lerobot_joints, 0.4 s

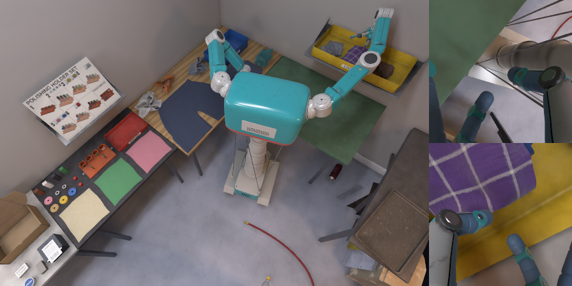R joints 96 56 -74 37 92 -94 10, 621 -464 1269, 20 -5 -98, 97 -16 20, 24, tips 0 -19 123, 96 0 109, 0 19 123, -90 0 114. L joints 91 47 -123 123 -93 17 -28, 285 112 949, -17 -46 -87, -31 -82 49, 25, tips 0 19 123, 90 0 114, 0 -19 123, -95 0 110. Torso joints 578. Base. Camera -792 -85 2350, 40 22 -89, 35 -93 -8
{"right_j1.pos": 95.8, "right_j2.pos": 56.1, "right_j3.pos": -74.1, "right_j4.pos": 36.8, "right_j5.pos": 91.8, "right_j6.pos": -93.8, "right_j7.pos": 10.3, "right_grip.pos": 19, "right_thumb_x.pos": 0.0, "right_thumb_y.pos": -19.0, "right_thumb_z.pos": 122.9, "right_index_x.pos": 95.8, "right_index_y.pos": 0.0, "right_index_z.pos": 108.8, "right_middle_x.pos": 0.0, "right_middle_y.pos": 18.6, "right_middle_z.pos": 123.4, "right_ring_x.pos": -90.1, "right_ring_y.pos": 0.0, "right_ring_z.pos": 113.8, "left_j1.pos": 91.3, "left_j2.pos": 47.4, "left_j3.pos": -123.4, "left_j4.pos": 123.0, "left_j5.pos": -93.2, "left_j6.pos": 17.5, "left_j7.pos": -28.0, "left_grip.pos": 20, "left_thumb_x.pos": 0.0, "left_thumb_y.pos": 18.9, "left_thumb_z.pos": 122.9, "left_index_x.pos": 90.0, "left_index_y.pos": 0.0, "left_index_z.pos": 113.8, "left_middle_x.pos": 0.0, "left_middle_y.pos": -19.3, "left_middle_z.pos": 123.2, "left_ring_x.pos": -94.8, "left_ring_y.pos": 0.0, "left_ring_z.pos": 109.9, "t1.pos": 578.1, "forward.pos": 0.0, "left.pos": 0.0, "turn_left.pos": 0.0}

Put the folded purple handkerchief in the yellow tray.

{"right_j1.pos": 96.8, "right_j2.pos": 56.2, "right_j3.pos": -74.1, "right_j4.pos": 36.7, "right_j5.pos": 91.7, "right_j6.pos": -95.6, "right_j7.pos": 11.0, "right_grip.pos": 19, "right_thumb_x.pos": 0.0, "right_thumb_y.pos": -19.3, "right_thumb_z.pos": 123.7, "right_index_x.pos": 96.5, "right_index_y.pos": 0.0, "right_index_z.pos": 109.0, "right_middle_x.pos": 0.0, "right_middle_y.pos": 19.5, "right_middle_z.pos": 123.5, "right_ring_x.pos": -93.8, "right_ring_y.pos": 0.0, "right_ring_z.pos": 110.4, "left_j1.pos": 91.3, "left_j2.pos": 47.4, "left_j3.pos": -123.4, "left_j4.pos": 123.0, "left_j5.pos": -93.3, "left_j6.pos": 17.5, "left_j7.pos": -27.9, "left_grip.pos": 20, "left_thumb_x.pos": 0.0, "left_thumb_y.pos": 19.1, "left_thumb_z.pos": 122.8, "left_index_x.pos": 93.0, "left_index_y.pos": 0.0, "left_index_z.pos": 111.2, "left_middle_x.pos": 0.0, "left_middle_y.pos": -19.1, "left_middle_z.pos": 123.2, "left_ring_x.pos": -96.6, "left_ring_y.pos": 0.0, "left_ring_z.pos": 108.2, "t1.pos": 578.1, "forward.pos": 0.0, "left.pos": 0.0, "turn_left.pos": 0.0}
